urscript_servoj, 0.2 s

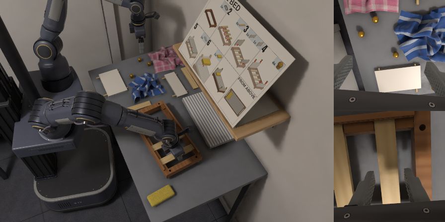R joints 22 40 3 83 -19 41 -28, 562 -367 824, 22 7 -97, 31 -95 0, 44. L joints -11 27 -3 88 -20 70 16, 494 193 973, 0 0 -100, 0 -100 0, 110. Torso joints 461. Base. Camera 383 -997 2019, 12 58 -81, 98 -19 1
servoj([0.3790, 0.6948, 0.0595, 1.4477, -0.3281, 0.7204, -0.4812]) # right
rq_move(153) # right
servoj([-0.1970, 0.4715, -0.0474, 1.5293, -0.3466, 1.2171, 0.2877]) # left
rq_move(0) # left
set_torso([0.461])
set_base([0.000, 0.000, 0.0000])

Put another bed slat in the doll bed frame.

servoj([0.3541, 0.6244, 0.0644, 1.4676, -0.3211, 0.7771, -0.4679]) # right
